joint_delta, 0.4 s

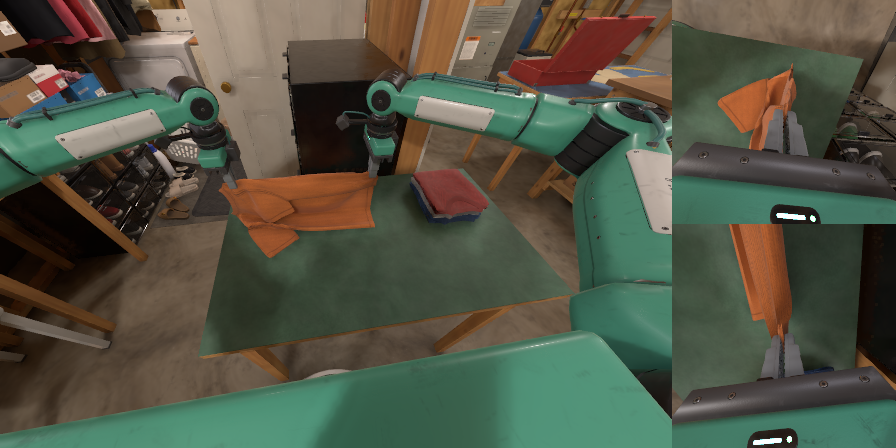R joints 99 39 -94 94 94 -88 -34, 638 -192 170, 7 1 -100, 100 -1 7, 4. L joints 99 38 -94 93 94 -88 -36, 643 189 173, 8 0 -100, 100 -2 8, 4. Torso joints 561. Base. Head -9 49. Camera 134 -12 549, 65 -10 -75, -15 -99 0

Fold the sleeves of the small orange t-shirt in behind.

R505542478607448549567496 L505540477606445547567496 T498
